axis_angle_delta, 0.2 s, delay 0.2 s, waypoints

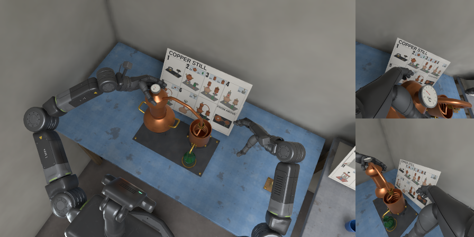R 606 -213 286, -33 56 -76, 88 47 -3, 96, tips 15 -18 119, 21 112 120, 4 113 122, -12 113 118, -27 108 100. L 617 143 303, 1 -88 -47, -90 -21 38, 96, tips 15 16 121, 21 -110 122, 4 -111 123, -12 -111 120, -28 -109 99. Base. Camera 146 -206 1294, 38 21 -90, 49 -87 0

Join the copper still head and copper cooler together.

right position: 0.0 0.0 0.0; rotation: -0.46 -0.26 0.85 0.5; thumb: 0.0 -0.1 0.0; middle: 0.0 0.0 0.0; ring: -0.1 0.1 0.0; little: 0.0 0.2 -0.1
left position: -1.3 6.4 1.5; thumb: 0.0 0.0 0.0; index: 0.0 0.0 -0.1; middle: 0.0 0.0 0.0; ring: 0.0 0.0 0.0; little: 0.0 -0.1 0.0
base: 0.0 -0.1 0.0
